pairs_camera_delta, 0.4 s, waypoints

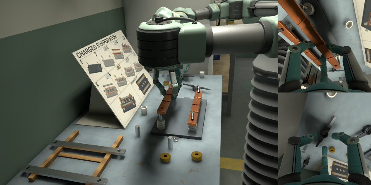R 199 -116 1198, 8 92 40, -30 40 -87, 45, tips 0 -30 146, 26 15 147, -26 15 146. L 104 -1 858, 9 92 38, -95 -4 32, 40, tips 0 14 148, 28 -21 147, -28 -20 147. Base. Camera 1289, -8 -92 -39

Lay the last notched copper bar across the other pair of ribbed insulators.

R: position x=+0 y=+0 z=+0 grip=+1 thumb thumb_x=+0 thumb_y=+0 thumb_z=+0 index index_x=+0 index_y=+0 index_z=+0 middle middle_x=+0 middle_y=+0 middle_z=+0 | L: position x=-2 y=-5 z=+11 rotation rx=-0.1 ry=+0.0 rz=+0.1 grip=-15 thumb thumb_x=+0 thumb_y=-26 thumb_z=-15 index index_x=-2 index_y=+16 index_z=-3 middle middle_x=+4 middle_y=+17 middle_z=-3
